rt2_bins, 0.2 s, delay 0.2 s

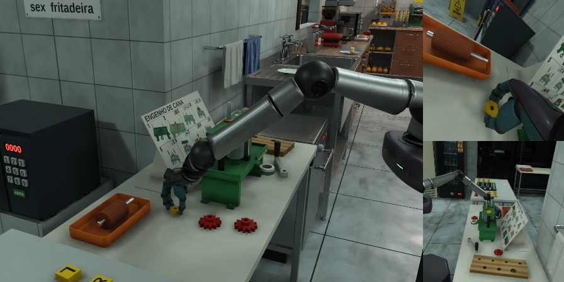R 768 -13 760, 0 0 -100, 72 -69 0, 34, tips 15 21 124, 23 71 125, 6 69 125, -10 40 66, -21 39 60. Base. Camera 612 1075 1380, 4 -94 -34, -100 -5 1

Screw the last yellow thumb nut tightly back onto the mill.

0 128 128 128 128 128 128 171 128 126 128 128 126 128 128 130 128 128 128 128 128 128 128 128 128 128
